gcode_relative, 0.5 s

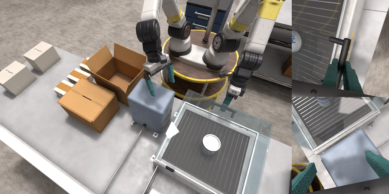R 627 -14 307, 13 33 -93, 94 -35 0, 110. L 508 280 170, 39 0 -92, -92 0 -39, 14. Camera 1069 178 928, -47 -31 -83, -50 87 -4

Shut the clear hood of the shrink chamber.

T1 G91 G1 X-0.4 Y-0.1 Z0.2 A0.0 B0.0 C0.0 S110.0
T2 G91 G1 X-6.0 Y-0.4 Z-32.7 A-0.3 B2.5 C0.1 S8.8
